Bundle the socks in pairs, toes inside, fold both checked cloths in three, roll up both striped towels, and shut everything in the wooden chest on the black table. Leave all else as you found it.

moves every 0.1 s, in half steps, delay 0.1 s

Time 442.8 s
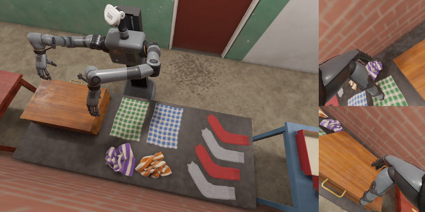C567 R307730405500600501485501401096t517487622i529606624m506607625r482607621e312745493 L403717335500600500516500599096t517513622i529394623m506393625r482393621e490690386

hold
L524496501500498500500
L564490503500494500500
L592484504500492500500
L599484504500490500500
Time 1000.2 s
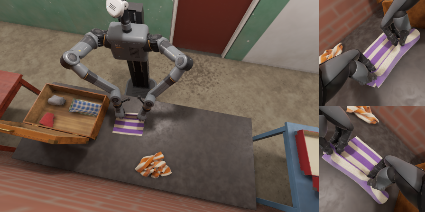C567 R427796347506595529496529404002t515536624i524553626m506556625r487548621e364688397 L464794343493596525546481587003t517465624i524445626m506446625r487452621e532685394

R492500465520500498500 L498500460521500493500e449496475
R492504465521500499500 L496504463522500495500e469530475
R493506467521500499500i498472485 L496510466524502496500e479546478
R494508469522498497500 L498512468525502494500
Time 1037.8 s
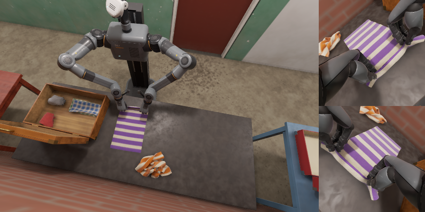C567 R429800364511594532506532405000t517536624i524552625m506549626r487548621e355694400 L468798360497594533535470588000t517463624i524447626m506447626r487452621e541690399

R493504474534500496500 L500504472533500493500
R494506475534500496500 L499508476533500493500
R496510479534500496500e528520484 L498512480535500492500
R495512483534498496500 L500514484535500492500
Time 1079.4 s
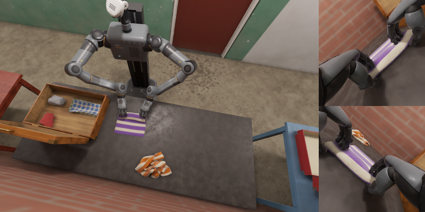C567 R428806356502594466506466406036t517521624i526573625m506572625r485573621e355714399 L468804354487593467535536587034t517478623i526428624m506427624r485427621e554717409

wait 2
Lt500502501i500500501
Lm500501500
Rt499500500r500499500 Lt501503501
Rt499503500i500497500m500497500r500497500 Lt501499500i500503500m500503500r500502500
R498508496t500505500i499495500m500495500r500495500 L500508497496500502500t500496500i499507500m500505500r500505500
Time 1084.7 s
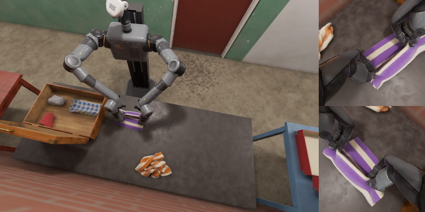C567 R427800345515582555507555417002t517534624i524552625m506552625r488545618e365700395 L466798340499583556532447578000t516462624i524448625m506448624r487452621e524696387

R496520486532500495500i498473486 L498520486533500493500
R497520490529500495500m500486493 L497520490532502495500
R500512497518498497500 L499512494520502498500
Rt506545476m500486493 L501504498
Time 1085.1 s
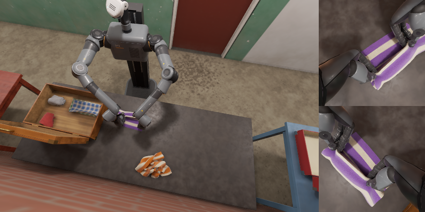C567 R426803343519567572509571431002t517533624i524551625m506551625r488545618e371711393 L465802338502567574531429563000t516462624i524449625m506448624r487452621e515707383

hold
hold
R498500499
Rt506545477 Lt507459477i498525487m500512494
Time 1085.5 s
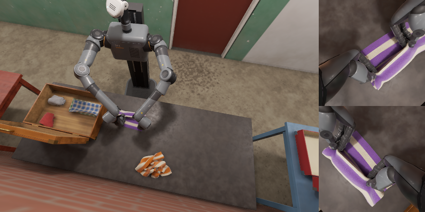C567 R427803344518567572510572431002t517533624i524551625m506551625r488545618e372711393 L465801338502567574531429563000t516462624i524449625m506448624r487452621e515707383

R498498499t504533486i499485493m500495496r499507502 L501498498t505471486i499515493m500504497r499494501
R498494499t501508496i501505499m500510499r499516503 L500494500t502497497i501493500m500490500r499485501e497492498
R498492499t499489499i502519500m500520499r498526503 L500494500t501515500i502480500m500481501r498477500e494490498
R500492497t499485499i502521499m500519499r498519501 L500494497t501520500i502479499m500483500r498483500e496494499
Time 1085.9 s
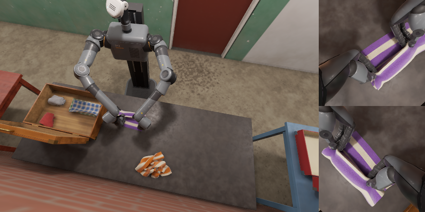C567 R426802343518567572509572431006t518534624i524556626m506557625r487555620e372711393 L465801338502567574531429563000t516461623i524445625m506444624r487443622e514706383

R501490496t499483500i502519498m500517500 L499490494t501522501i502482499m500485500r499491499
R499488494t500492500i501508499m500506500r499506500 L498486493t500510501i501493500m500493500r499495499
R499488494t500498500i500501500 L498486493t500502500i500499500m500497500
R499488494t500501500m500498500 L499488494t500498500
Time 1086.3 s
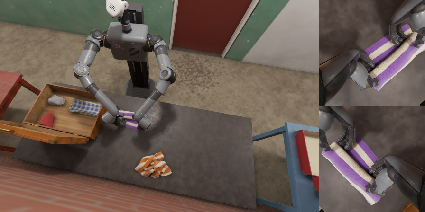C567 R426801342518567572509572431040t517519623i526576624m506575624r485571621e372710393 L465799336502567574531429563039t517482624i526425625m506426624r485429621e514705383

R501486493 L499488494
R499486492499500502500t500501500i500499500 L498486493498500499500
R498484496492498504500i500499500 L498484496490502500500
R500482500482496506500 L498480499480506499500
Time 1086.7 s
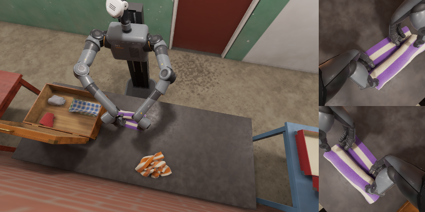C567 R426798340517568572509571430037t517520623i526574624m506573624r485573621e371708393 L465796335503568574530429564036t517480623i526427625m506427624r485427621e515703383

R502478501475496509500e481448508 L499478502474508500500
R502478504475496509500e487446507 L500478503474508500500
R500480503475496509500e489450507 L500480503474508500500
R502482501475496509500e488452511 L499480502474506500500
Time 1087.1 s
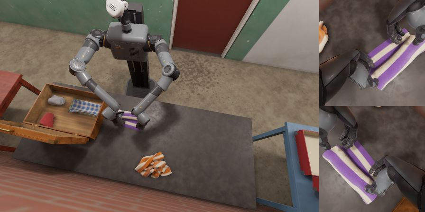C567 R426794340511580560508559420037t517520623i526573624m506573624r485573621e368697394 L465792335507580560534442574036t517479623i526427625m506427624r485427621e520694386

R500482510472496506500e487448513 L501484511473504502500
R501484521471498505500 L505484519469502504500
R503484528471500505500 L507484526469500504500
R503484528471500505500 L506486528471500505500
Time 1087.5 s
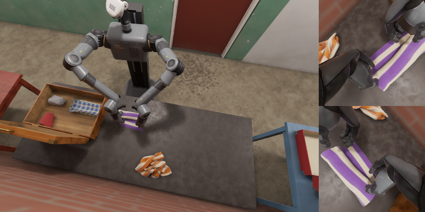C567 R426790342506591542507541409037t517520623i526573624m506573624r485573621e365686398 L466789337507591541537460584036t517479623i526427625m506427624r485427621e527684391

R502486527469500504500 L506488528471500505500e554492532
R503488525469500504500 L504490527472500506500e561510533
R503492525472500503500 L506494525472500506500e553518529
R503498525473500504500 L506500525473500504500
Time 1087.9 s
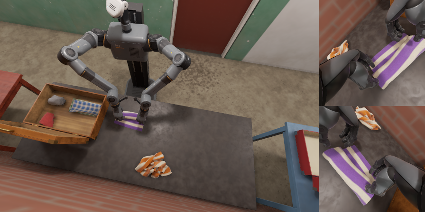C567 R427787347503598520507520402037t517520623i526573624m506573624r485573621e361681401 L466786342503598520538480590036t517479623i526427625m506427624r485427621e538684398

R503502525475502503500 L506504525473500504500
R503504525475502503500e484520500 L507506523473500504500
R503504522473500504500e488520498 L508506522473500504500
R503504522475500503500e492522497 L508504522476500504500
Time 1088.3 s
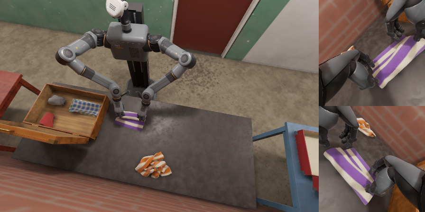C567 R427788352500600501506501400037t517520623i526573624m506573624r485573621e357685401 L467787347500600501539499592036t517479623i526427625m506427624r485427621e548692404

R503502515484500500500 L504502514485500503500
R501502506494500501500
L500502497498500499500
hold
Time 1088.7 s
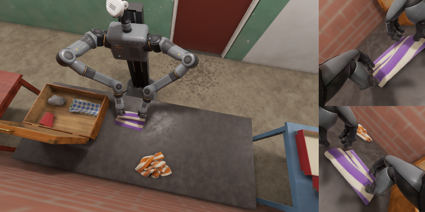C567 R427788355499600491506491401037t517520623i526573624m506573624r485573621e357687401 L468787349498600491538509592036t517479623i526427625m506427624r485427621e550695406

hold
R501514506490500500500t500499500i500501500m500501500r500502500 L499514504492500504500t500502500i500499500m500499500r500498500
R498528512481500498500 L498528509483498509500
R499538514477500497500 L497536510478498511500
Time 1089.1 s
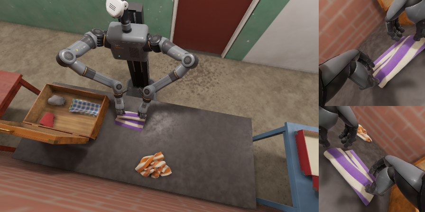C567 R427790355499599487506487401037t517520623i526573624m506574624r485574621e356691400 L468789349497599487538513592037t517480623i526426625m506426624r485426621e551700406

R500538516475500496500i500501500 L495536509478500511500
R500538516475500496500e498564493 L495538509478500511500
R500534513478500495500e490570500 L497534510480498512500
R500522510487500497500e490550503 L497520508487500507500
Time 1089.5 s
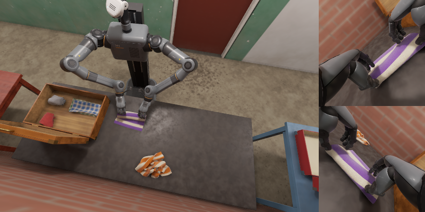C567 R427798358501595469506469405039t517519623i526574625m506574624r485575621e355705399 L466796351489595471535531588039t517481623i526426625m506426624r485425621e553711408

hold
hold
hold
R500506500e496512502 L500508500
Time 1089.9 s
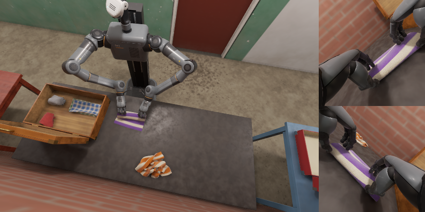C567 R427800359502594466505466406039t517519623i526574625m506574624r485575621e355707399 L466798351487594467535535587039t517481623i526426625m506426624r485425621e553712408

R500512500e495520503 L500514500
R498516499e493526505 L500516500
R500516500e492528507 L500516500
R500516500e498520503 L499516502
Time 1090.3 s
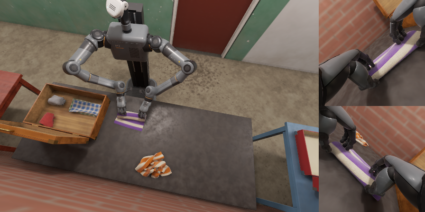C567 R427803358502594466505466406039t517519623i526574625m506574624r485575621e353712400 L466801351488594468535535587039t517481623i526426625m506426624r485425621e552714407

R500516500 L500516500
R500518500 L500516500
R498518499m500501501 L500516500
R498512499 L500512500
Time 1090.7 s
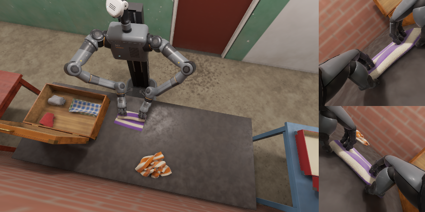C567 R428806359502594466506466406039t517519623i526574624m506574624r485575621e354715400 L466804351487594467535535587039t517481623i526425625m506425624r485425621e552717406

hold
Rr500500499
Rt500499501
R497508498500500500500t500501500i500498500m500498500r500497500 Lt500498500i500503500m500502500r500502500
R498510496497500500500t500504500i500496500m500495500r500496500 L500508497498500503500t500495500i500505500m500504500r500505500
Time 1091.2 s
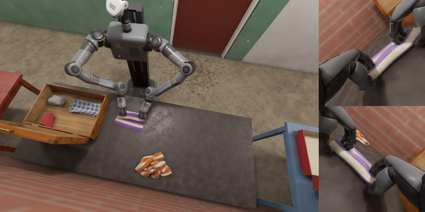C567 R428806359502594465506465407038t517520624i526574624m506574624r485575620e354715400 L466804351487594467535535587039t517481623i526425625m506425624r485425621e552717406

R498510493496500499500i500496500 L498508496492500504500
R498510493t500504500i500496500m500495500r500495500 L498508496489500504500t500496500i500505500m500504500r500504500
R498508493t500503500i500496500m500495500 L499506494489500504500t500497500i500505500m500504500r500504500
R499508492t500503500i500496500r500496500 L499506494t500497500i500505500m500504500r500504500
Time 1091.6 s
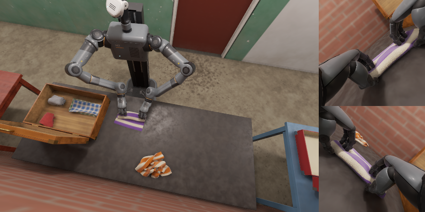C567 R428806357503593462506462408029t517525623i526570624m506569624r485570621e354716400 L466804350484590460533543584029t517475623i526430625m506430624r485430621e552720407

R499508492t500503500i500496500m500496500r500496500 L498508493497500500500i500505500m500504500r500504500
R498508493t500503500i500496500m500496500r500496500 L497508490t500497501i499506500m500504501r500505500
R497508490t500503500i500496500m500496500r500496501 L499506492t500497501i499506500m500504501r500505500e493498492
R497510490t500504500i500496500r500496500 L499506492t500496500i499506500m500505500r500505500
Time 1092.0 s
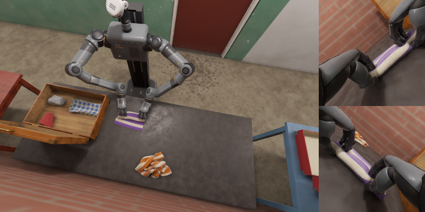C567 R428806356503592462506462408021t517527623i525565624m506564624r486565621e354716400 L465804349484590458533545583024t517474624i525435625m506433625r486435621e551720407

R497510490i500496500m500497501r500496500 L497508490t500493499i499507499m500506499r500505500
Rt500504500i500497500m500497501r500495500 L499508492t500492499i499507499m500506499r500505500
R498510493t500505500i500497500m500497501 L501508493t500497499i499507499m500506499r500505500
Rt500505500i500496501m500496501r500496500 Lt500491498m500503499r500505500
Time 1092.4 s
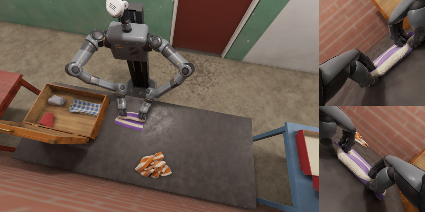C567 R428805355503592462506462408015t517530624i525561624m506561624r486560621e354716400 L464804348484589458533545583019t517473624i525439625m506436625r486440621e551720406

Rt500506500m500496501r500495500 Lt502474491i499515495m500508497r500505500
Rt500507499i500495500m500495500r500495500 Lt504460482i498522490m500512495
Rt500503499i499493499m500500499r500495500 Lt505458479i498525488m500514494
Ri499493499r501494499 Lt504463481
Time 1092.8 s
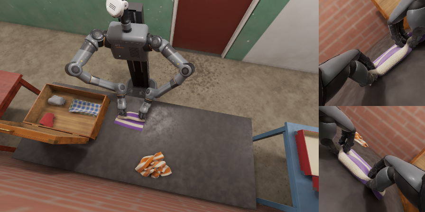C567 R428805355503592462506462408010t517531624i524558625m506558625r487557622e354716400 L464804348484589458533545583007t519463622i525442625m506438625r487443622e550720406

Rt500504499i500496499m500499499 Lr500503499
R497514498t501519494i499491496m500494499 Lm500513494
Rt503534486i499483492m500490497r500494498 Lt504465481i498524488m500514494r500504499
Rt505542478i498477488m500487495r501493497
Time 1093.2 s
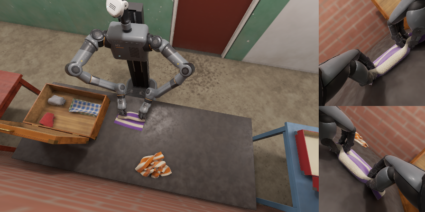C567 R428805355503592462506462408005t517536623i524556625m506557624r487554621e354716400 L464804348484589458533545583006t519462622i525441625m506438625r487443622e551720406

Li498525488
hold
Ri498476488m500488494 Lm500514494
Rt506538479m500487494
Ri498475488 Lr500504499
hold
R496510499504502501500 L502508494506500499500
